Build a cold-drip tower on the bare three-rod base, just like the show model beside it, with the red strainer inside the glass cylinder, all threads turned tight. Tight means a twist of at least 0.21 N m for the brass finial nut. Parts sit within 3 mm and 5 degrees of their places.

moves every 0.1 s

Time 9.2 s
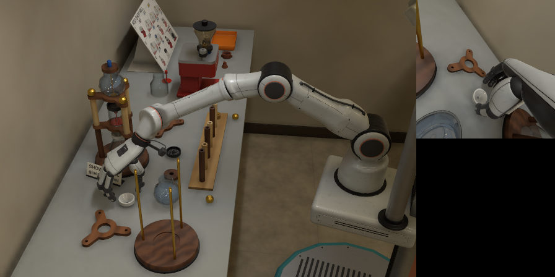C536 R427798582501600500409501459068t521522676i530611678m506612678r482612673l461614655e549694591

R504513503
R503517503
R501513501
R501507501
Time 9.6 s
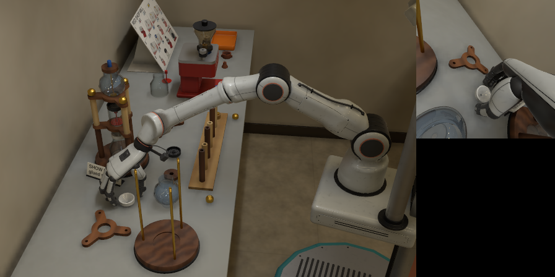C536 R427805583500600500409500459068t521522676i530611678m506612678r482612673l461614655e548697592

hold
hold
Rt500503500i500497500m500497500r500497500l500497500
Rt500505500i500495500m500495500r500495500l500496500
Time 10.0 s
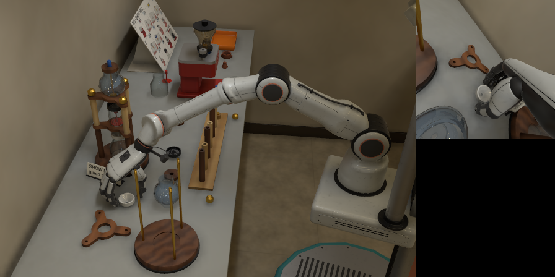C536 R427805583500600500409500459065t521523676i530610678m506610678r482610673l461613655e548697592

Rm500495500r500495500l500496500
Rt500504500i500495500m500495500r500495500l500496500
Rt500504500i500495500m500495500r500495500l500496500
Ri500496500m500495500r500495500l500496500
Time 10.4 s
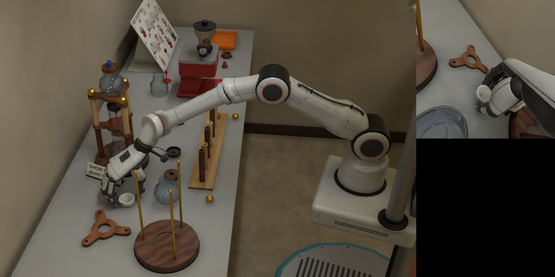C536 R427805583500600500409500459053t522529677i530603678m506603678r482603673l461607655e548697592

Rt500504500i500495500m500495500r500495500l500495500
Rt500504500i500495500m500495500r500495500l500495500
Rt500502500i500499500m500500499l500495500
Rt500507499i500498500m500500499
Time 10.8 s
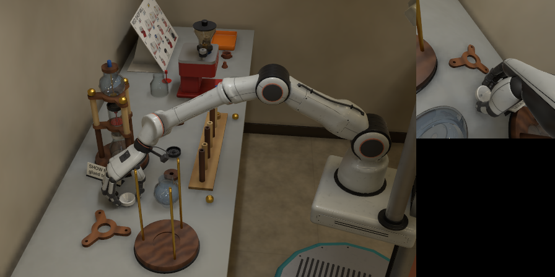C536 R427805583500600500409500459051t522529677i530601678m506601678r482598673l461601655e548697592

Rt501512498i500496499m500499499
R501499500t501512498i500495499m500497500
Rt501512498i500492499m500495500r500498500l500499500
Rm500494499l500498500
Rr500498500
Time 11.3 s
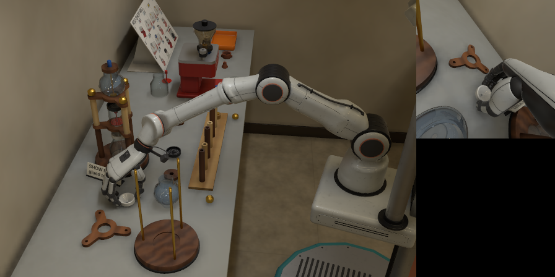C536 R427805583500600500409500459049t522531677i530601678m506601678r482596673l461599655e548697592

hold
hold
R503490501
R505479501
R510465501
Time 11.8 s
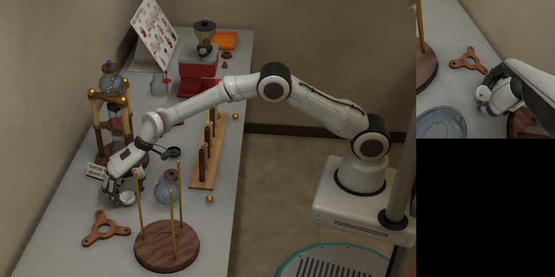C536 R428801583500600499409500459049t522531677i530601679m506601678r482595673l461598655e550694592

R517457500
R520452500
R522451501
R523452501
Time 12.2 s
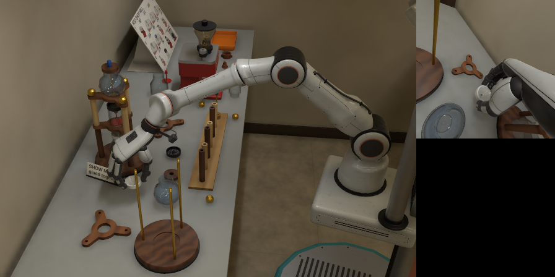C536 R436783583499600499409499460049t522531677i530601679m506600678r482595673l461598655e560680591

R524451501
R524451501
R524451502
R525452503
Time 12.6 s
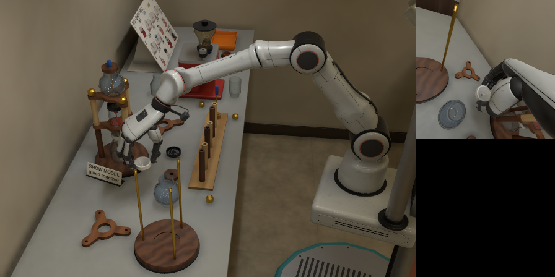C536 R446762583499600500409499460049t522531677i530601679m506600678r482595673l461598655e573668590

R526453503
R527453503
R527453503
R526454503
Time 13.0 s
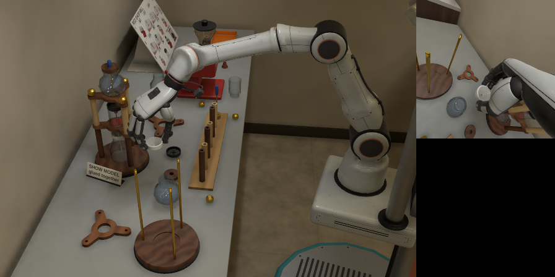C536 R457742585499600500409499460049t522531677i530601679m506600678r482595673l461598655e586660589

R523457503
R517466502
R512477501
R506488501
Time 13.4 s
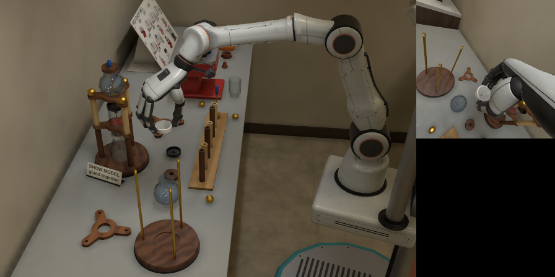C536 R464728585499600500409499460049t522531677i530601679m506600678r482595673l461598655e594656588

R503495501
hold
hold
hold
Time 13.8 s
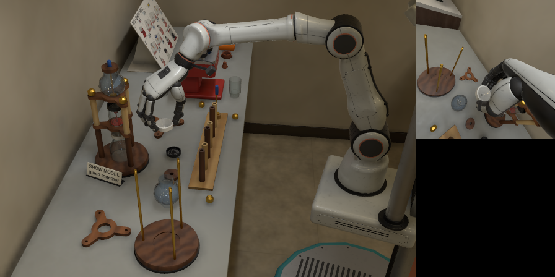C536 R465727585500600500409500459049t522531677i530601679m506600678r482595673l461598655e595656588

B501497500
B503492500
B506485500
B509479500
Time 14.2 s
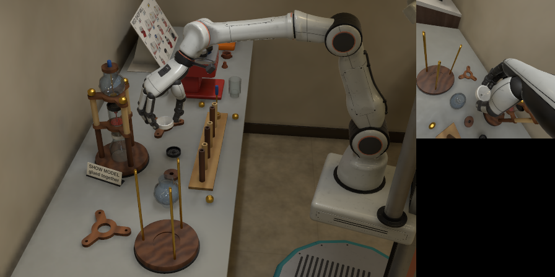C536 R465727590500600500409500459049t522531677i530601679m506600678r482595673l461598655e594656591

B511473500
B513468500
B515463500
B517457500
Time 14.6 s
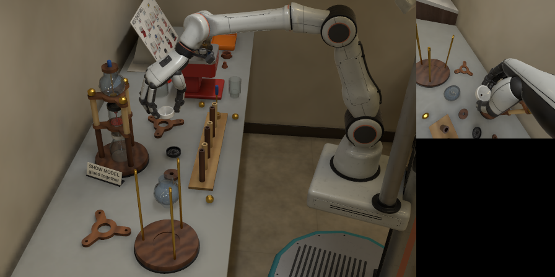C536 R464727603500600500409500459049t522531677i530601679m506600678r482595673l461598655e594656606

B519452500
B521448500
B522445500
B524442500
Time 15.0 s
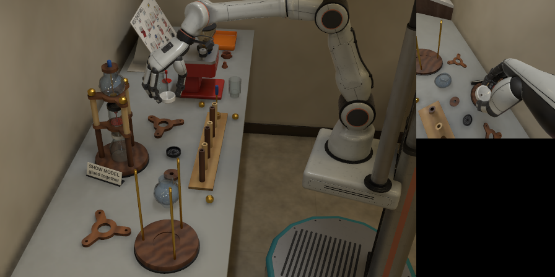C536 R464727631500600500409500459049t522531677i530601679m506600678r482595673l461598655e594656630

B525439500
B526436499
B526434499
B527432500
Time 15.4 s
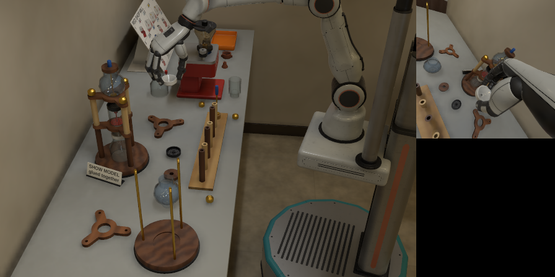C536 R463727661500600500409500460049t522531677i530601679m506600678r482595673l461598655e593656659

B527432500
B528433500
B528432500
B527433500
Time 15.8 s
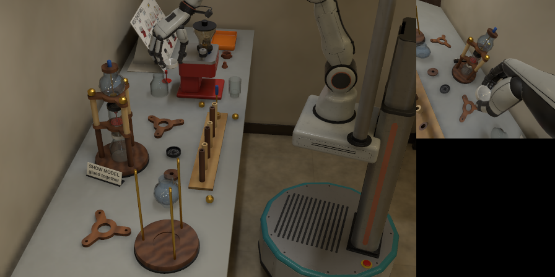C536 R462727693500600500409500460049t522531677i530601679m506600678r482595673l461598655e592656691

B526435500
B525438500
B524440500
B523442500
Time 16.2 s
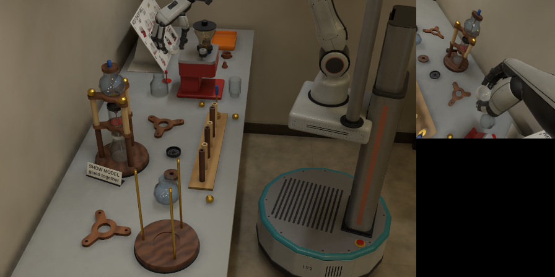C536 R462727722500600499409500460049t522531677i530601679m506600678r482595673l461598655e592656721

B522446500
B521450500
B518455499
B516459499
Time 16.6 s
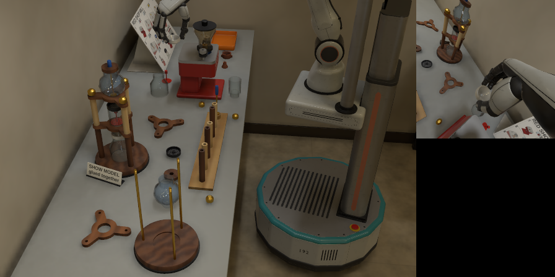C536 R461727743500600499408500460049t522531677i530601679m506600678r482595673l461598655e591656745

B514465500
B512470500
Ri499492498m501496499 B510476500
B508481500
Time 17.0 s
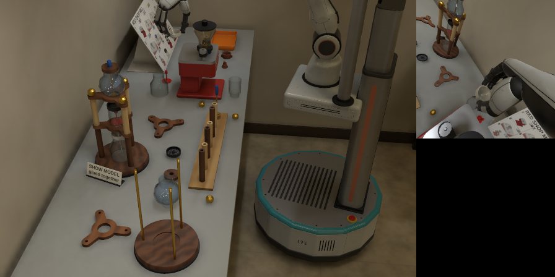C536 R461727758500600499408500460049t522531677i530601678m506601678r482595673l461598655e591656759

B505487500
hold
hold
hold
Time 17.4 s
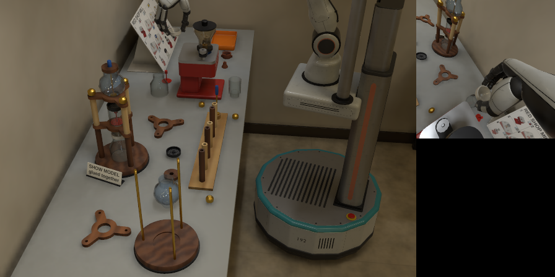C536 R461727760500600499408500460049t522531677i530601678m506601678r482595673l461598655e591656763

hold
hold
R498501502500503500500
R494505502500507500500
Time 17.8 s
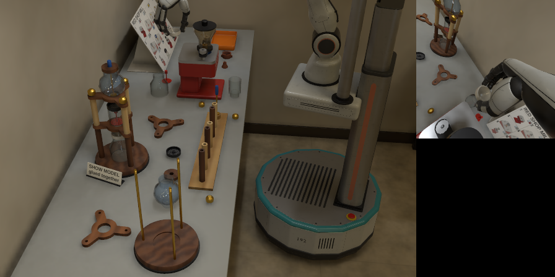C536 R460728761500600500407500463049t522531677i530601678m506601678r482595673l461598655e590656763

R490511503500511500500
R487516504501514501500
R485519505501516501500
R485520505501517501500
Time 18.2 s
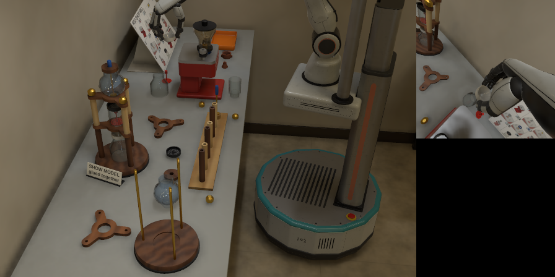C536 R453736763501600500401500484049t522531677i530601678m506601678r482595673l461598655e587657762

R485521506501517501500
R485521505501517501500
R485522505501516501500
R486523506500516501500
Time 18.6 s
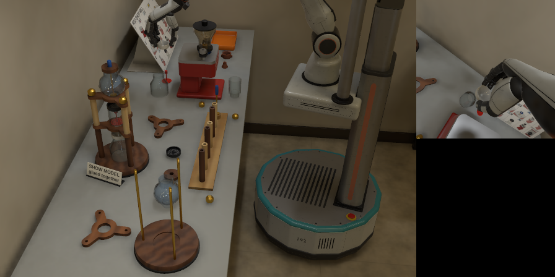C536 R446746765501600500400501509049t522531677i530601678m506601678r482595673l461598655e581660761

R487525507500516501500
R487526508500516501500
R489529508500515501500
R491532508500515501500
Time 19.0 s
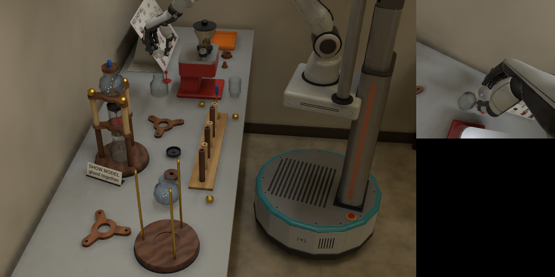C536 R441758768500600498405501532049t522531677i530601678m506601678r482595673l461598655e573665760

R495533507501515501500
R497533505501515501500
R498531503501515501500
R499530502502514500500
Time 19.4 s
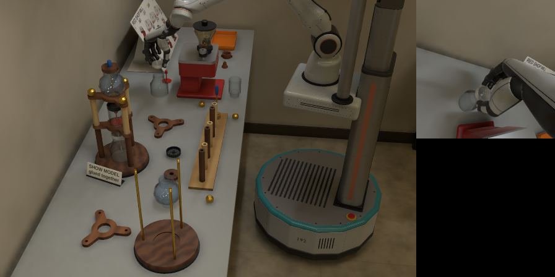C536 R439773770500600498415501553049t522531677i530601678m506601678r482595673l461598655e567670758

R500523501502510500500
R501516501501505500500
R501507501501502500500
hold
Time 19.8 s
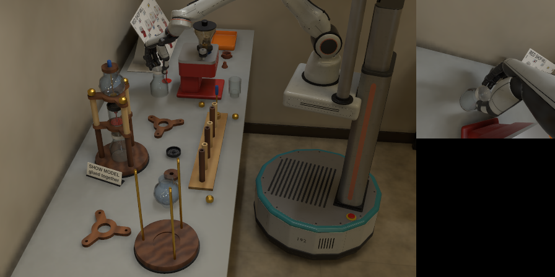C536 R438779770500600500419500559049t522531677i530601678m506601678r482595673l461598655e563673757

R501499500
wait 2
R500500500
R500502499501500500500
R500503499
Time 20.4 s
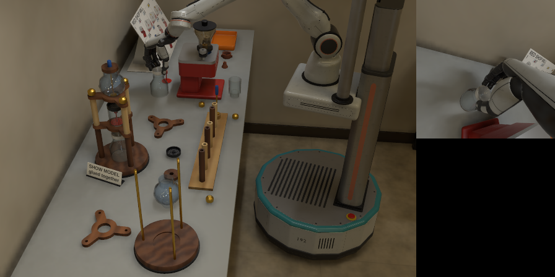C536 R438780770500600500419500559049t522531677i530601678m506601678r482595673l461598655e562674757

R501503500
R501504501
R502505501
R502498500
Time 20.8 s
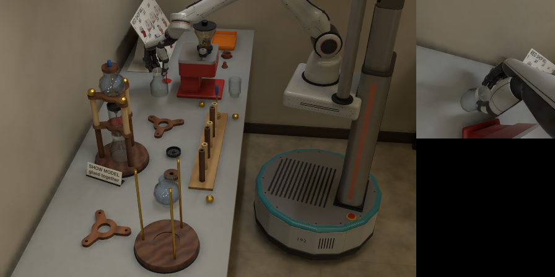C536 R438781770500600501419499559048t522531677i530601678m506600678r482595673l461598655e561674756

hold
R501498501
hold
hold
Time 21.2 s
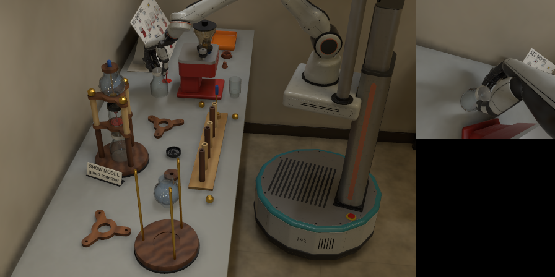C536 R438781770500600501419500559049t522531677i530601678m506601678r482595673l461598655e562674756

hold
R502495500
R502492500
hold
R501497501
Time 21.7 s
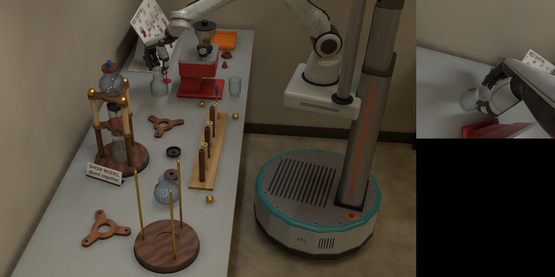C536 R438779770500600501419499559049t522531677i530601678m506601678r482595673l461598655e562673756

hold
R501498501
hold
R501500500497500500500
R501502500495500500500
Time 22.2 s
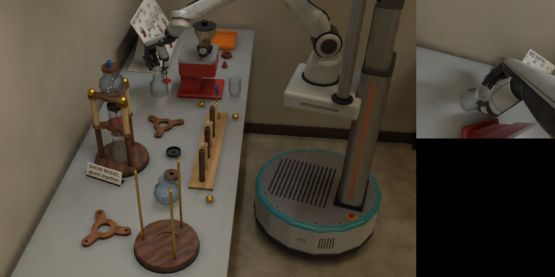C536 R438779770500600499419501559049t522531677i530601678m506601678r482595673l461598655e562673757

R501504501
R501504501499500501500
R501504500
R501504500
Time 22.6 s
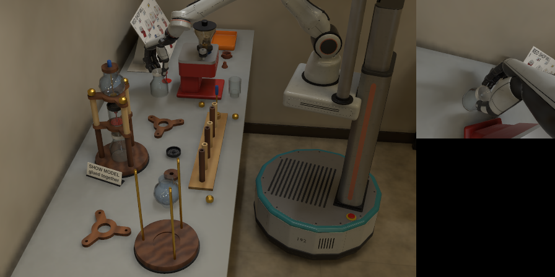C536 R438781770500600496419502559049t522531677i530601678m506601678r482595673l461598655e562674757

R501505500
R502504501
R502502501
R501499501
